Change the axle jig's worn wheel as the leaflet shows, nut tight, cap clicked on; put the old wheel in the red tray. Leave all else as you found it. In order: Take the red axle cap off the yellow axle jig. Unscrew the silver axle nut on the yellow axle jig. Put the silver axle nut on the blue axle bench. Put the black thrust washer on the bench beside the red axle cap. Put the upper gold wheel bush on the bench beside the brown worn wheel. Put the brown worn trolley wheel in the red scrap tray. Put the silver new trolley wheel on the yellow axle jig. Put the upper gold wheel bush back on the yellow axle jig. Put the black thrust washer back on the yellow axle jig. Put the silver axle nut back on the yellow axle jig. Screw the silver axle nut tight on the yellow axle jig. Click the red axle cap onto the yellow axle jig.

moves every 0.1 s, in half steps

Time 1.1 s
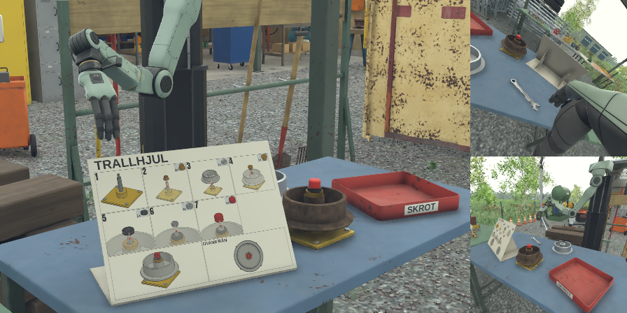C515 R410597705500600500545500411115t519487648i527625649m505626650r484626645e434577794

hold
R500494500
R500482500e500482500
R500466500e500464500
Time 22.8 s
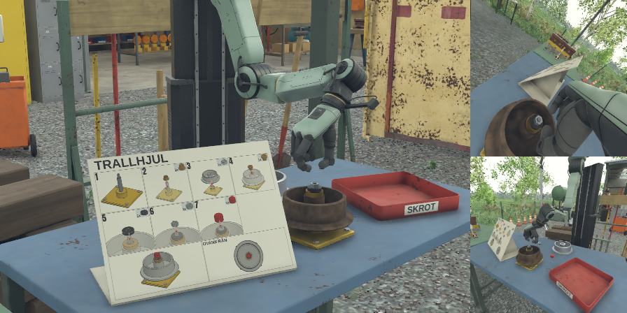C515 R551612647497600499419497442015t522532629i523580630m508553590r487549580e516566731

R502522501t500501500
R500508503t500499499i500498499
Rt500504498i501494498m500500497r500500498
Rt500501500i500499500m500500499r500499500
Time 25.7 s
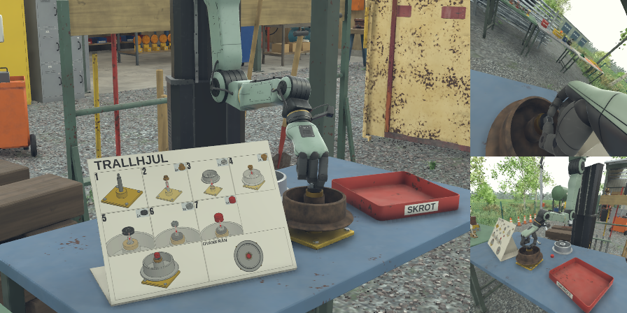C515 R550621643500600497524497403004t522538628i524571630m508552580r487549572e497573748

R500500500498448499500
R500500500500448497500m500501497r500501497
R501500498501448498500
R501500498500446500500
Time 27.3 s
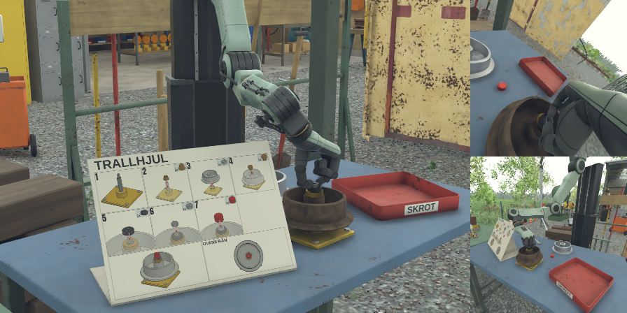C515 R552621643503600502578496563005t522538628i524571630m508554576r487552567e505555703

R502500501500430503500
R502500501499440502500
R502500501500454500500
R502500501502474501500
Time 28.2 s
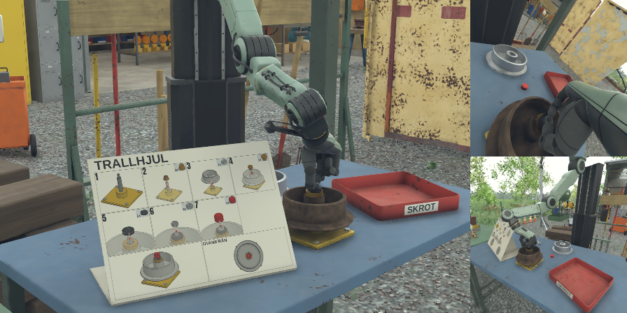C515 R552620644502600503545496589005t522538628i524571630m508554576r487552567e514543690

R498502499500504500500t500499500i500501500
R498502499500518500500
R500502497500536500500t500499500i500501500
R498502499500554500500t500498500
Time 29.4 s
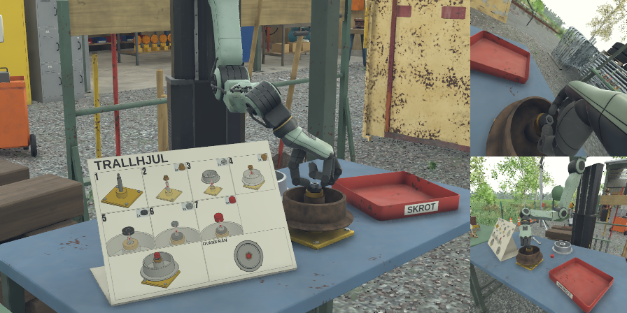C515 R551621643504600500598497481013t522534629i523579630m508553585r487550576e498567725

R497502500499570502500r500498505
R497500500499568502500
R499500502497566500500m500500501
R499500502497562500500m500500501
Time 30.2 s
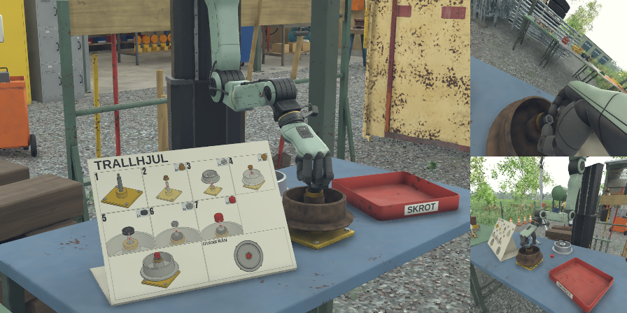C515 R550621643502600497542497409012t522534629i523579630m508552589r487548579e495573747

R502500501499554502500
R500502503500554500500
R499500502500552500500
R500500500499554502500
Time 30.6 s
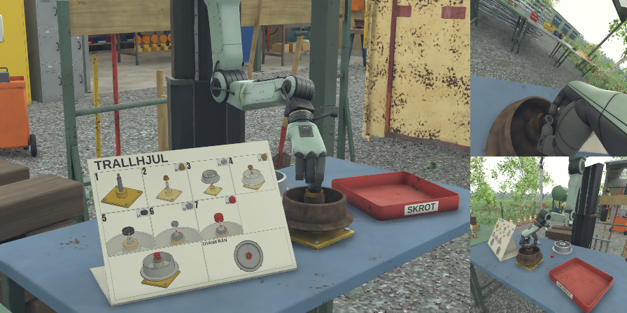C515 R550621643501600496502496400012t522534629i523579630m508552590r487548579e497573748

R502500501500558503500
R502500501502562501500
R502500501502568501500
R502500501500570503500
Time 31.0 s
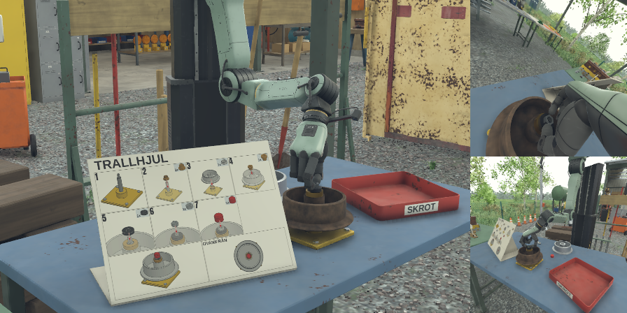C515 R550621644500600496454497411012t522534629i523579630m508552590r487548579e504571742

R503500502500572503500
R503500502502572501500
R502500501502572501500
R502500501503572502500
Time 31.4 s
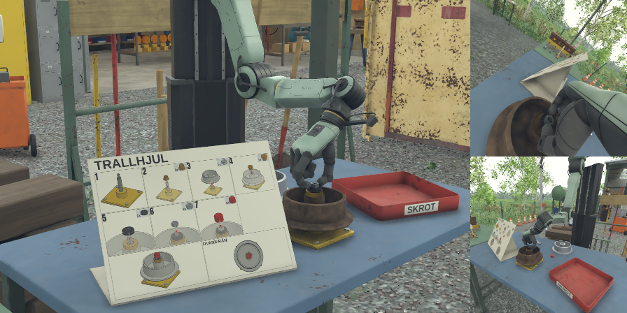C515 R550621644498600496414496449012t522534629i523579630m508552590r487548579e516566731

R503500502504570501500
R502500501503564500500
R502498501503556500500
R502498501504538501500
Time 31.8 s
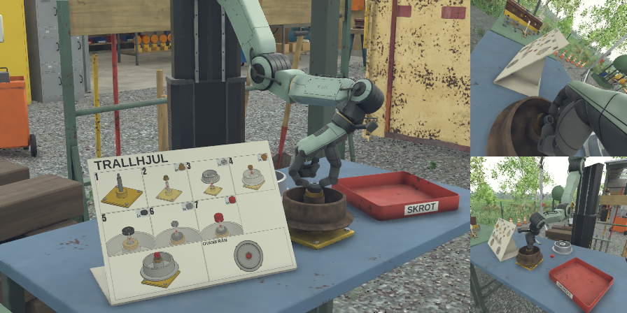C515 R551621644497600498400497492012t522534628i523579630m508552590r487548579e526558718

R500498500504516501500
R500500500502504501500
R500500500
hold
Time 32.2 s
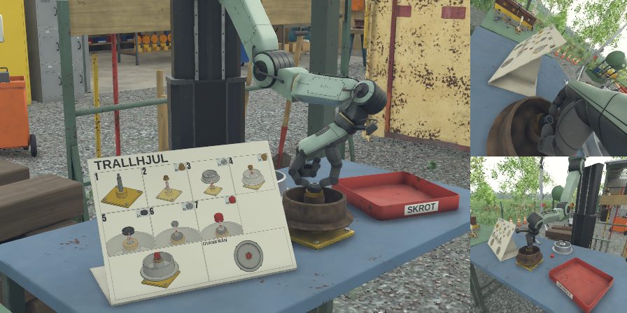C515 R551621645496600499400496496012t522534628i523579630m508552590r487548579e528556715

Rt500503500i500497500
Rt500504500i500496500
Rt500504500i500496500
R500500500501498498500i500496500
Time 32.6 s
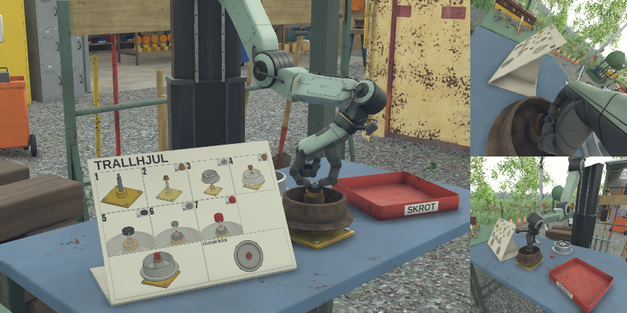C515 R551621644496600500400496496007t522538629i524575630m508552590r487548579e528556715

R499500502501490498500t500497500i500496500
R497500500500476500500i500495500
R497500500500458500500t500502499i500498499m500500499
R500500500498440499500t501508497i501495497m500500496r500500497
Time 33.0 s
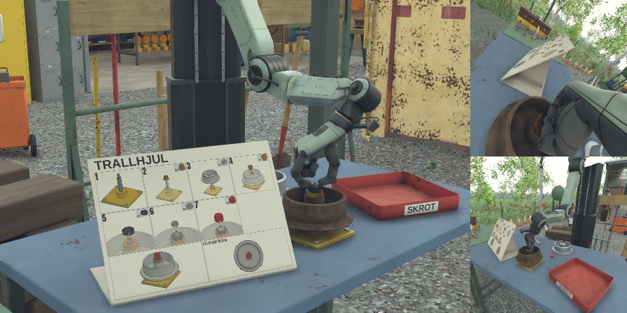C515 R550621644497600500404497471007t522536628i524572630m508553589r487548579e524559720

R500500500497432500500t501511496i502492495r500500496
R498500499497430500500i502491495m500500496
R497500498500428500500t501510496i502490495m500500496r500500497
R497500498500428500500m500500496r500500497
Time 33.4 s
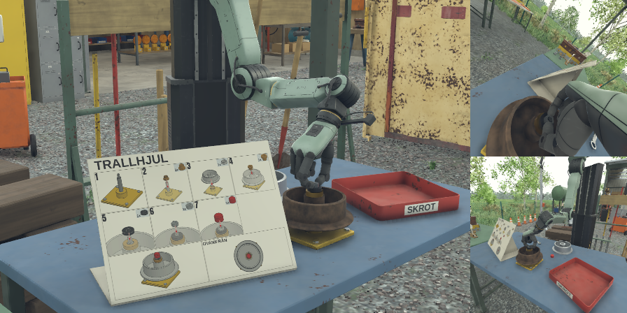C515 R550621644497600498433497426005t522538628i525572630m508553583r487548574e513568733

R500500497498428499500m500500496r500500497
R500500497498428499500m500500496r500501497
R500500497498432499500i501490496m500500496r500501497
R500500497498436499500
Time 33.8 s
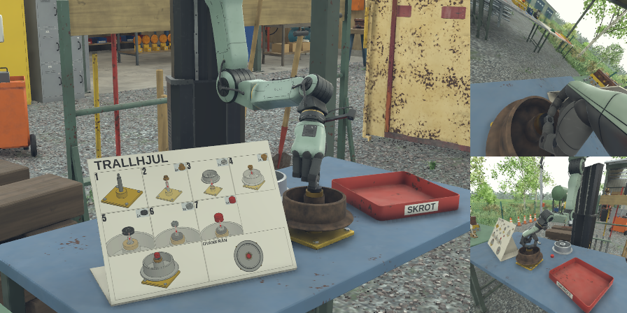C515 R550621644499600497481497402005t522538628i524572630m508553578r487549570e502572743

R500500497498438499500m500501497r500501497
R500500497498442499500
R500500497500446497500
R501500498500448497500r500502499
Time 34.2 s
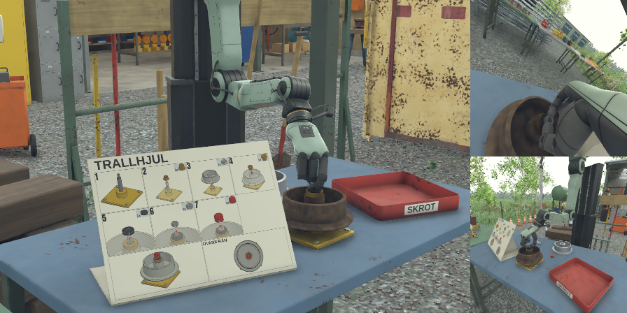C515 R550621643500600497525497403005t522538628i524571630m508554576r487550568e497573748

R501500498500448497500
R501500498501448498500
R501500498500446500500
R501500498500444500500
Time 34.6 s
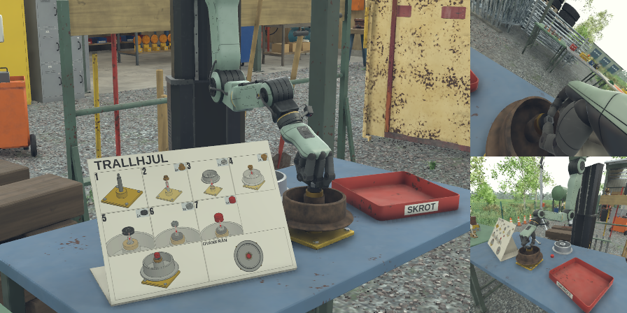C515 R550621643502600497562497421005t522538628i524571630m508554576r487552567e496572746

R501500498501444498500
R501500498501442498500
R501500498500438500500
R501502498500434500500
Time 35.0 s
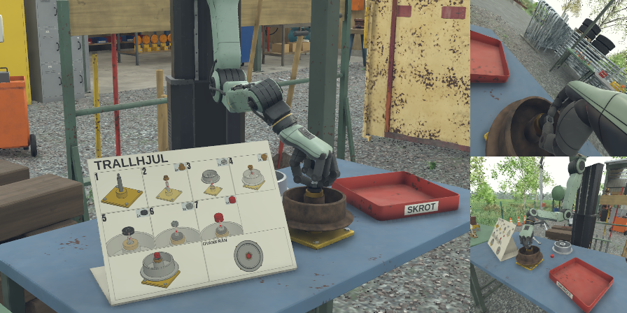C515 R551621643503600498590496457005t522538628i524571630m508554576r487552567e497571737

R501502498503432500500
R501500498503430500500
R503500500502428501500
R502500501502428501500
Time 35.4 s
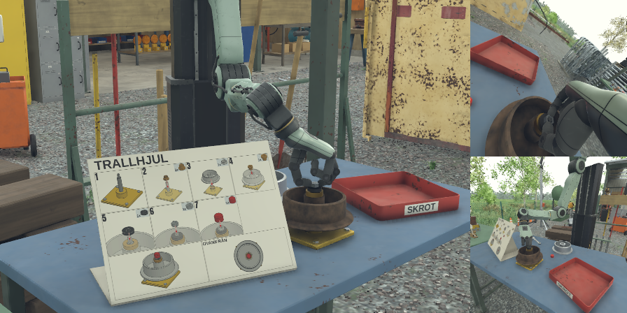C515 R551621643504600499599496510005t522538628i524571630m508554576r487552567e499566721

R502500501502428501500
R502500501503428502500
R502500501503428502500
R502500501502428501500
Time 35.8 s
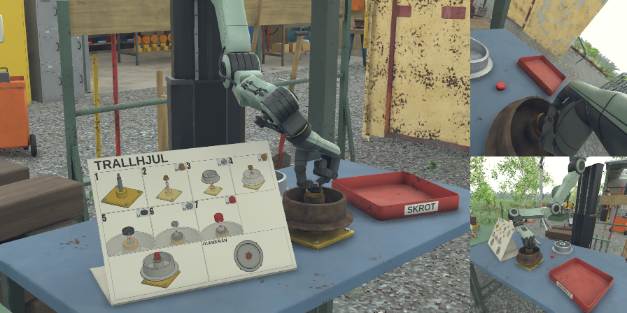C515 R552621643504600502579496561005t522538628i524571630m508554576r487552567e505556703

R502500501500428503500
R500500500500436503500
R500500500500450503500
R500500500500470503500
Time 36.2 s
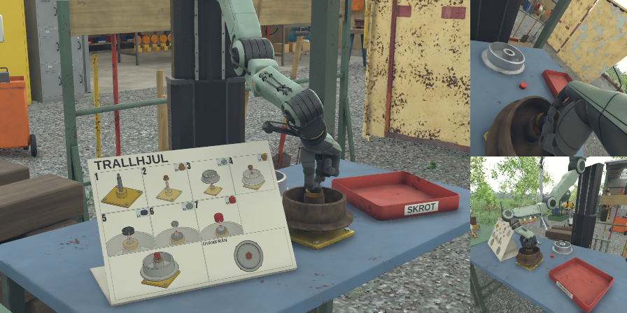C515 R552621644503600503547497588005t523539628i524571630m508554576r487552567e513545692

hold
hold
Rt501508497i501493497
R498500499500504503500t500503499i500497499
